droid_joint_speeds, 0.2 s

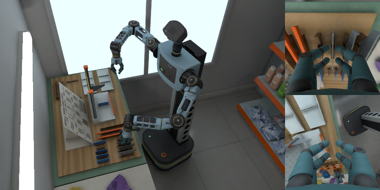R joints 52 92 -46 132 98 -86 -110, 357 -313 250, 6 11 -99, -87 50 0, 14, tips 18 -15 131, 19 15 131, -19 16 131, -19 -16 131. L joints 54 31 -61 78 55 -83 -67, 566 173 74, 15 -5 -99, 27 96 0, 14, tips 19 15 131, 19 -15 131, -19 -15 131, -19 15 131. Torso joints 770. Base. Camera 1015 1076 1611, -37 -57 -73, -85 52 2

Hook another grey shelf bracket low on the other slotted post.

[0.00, 0.00, 0.00, 0.00, 0.00, 0.00, 0.00, 0.87, 0.000, 0.000, 0.000, 0.000, 0.000, 0.000, 0.000, 0.000, 0.000, 0.000, 0.000, 0.000, -0.01, -0.01, 0.00, -0.01, -0.01, 0.01, 0.00, 0.87, 0.000, 0.000, 0.000, 0.000, 0.000, 0.000, 0.000, 0.000, 0.000, 0.000, 0.000, 0.000, 0.000, 0.000, 0.000, 0.00]
